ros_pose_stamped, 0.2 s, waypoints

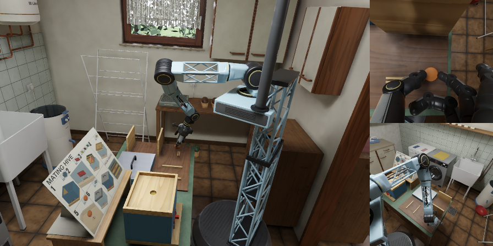R 548 8 64, 32 14 -94, 49 -87 4, 24, tips 0 -23 176, 30 109 168, 0 25 178, -30 -25 119. Camera -323 1296 1012, 48 -76 -45, -83 -56 6
pose: {position: {x: 0.5484, y: 0.0085, z: 0.0637}, orientation: {x: -0.951, y: -0.253, z: -0.177, w: 0.027}}
gripper: {position: 0.0242}
thumb: {thumb_x: 0.0000, thumb_y: -0.0228, thumb_z: 0.1758}
index: {index_x: 0.0303, index_y: 0.1093, index_z: 0.1681}
middle: {middle_x: 0.0000, middle_y: 0.0247, middle_z: 0.1779}
ring: {ring_x: -0.0303, ring_y: -0.0252, ring_z: 0.1188}

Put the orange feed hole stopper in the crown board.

pose: {position: {x: 0.5485, y: 0.0086, z: 0.0597}, orientation: {x: -0.951, y: -0.253, z: -0.177, w: 0.027}}
gripper: {position: 0.0241}
thumb: {thumb_x: 0.0000, thumb_y: -0.0223, thumb_z: 0.1758}
index: {index_x: 0.0303, index_y: 0.1091, index_z: 0.1681}
middle: {middle_x: 0.0000, middle_y: 0.0241, middle_z: 0.1780}
ring: {ring_x: -0.0303, ring_y: -0.0253, ring_z: 0.1193}
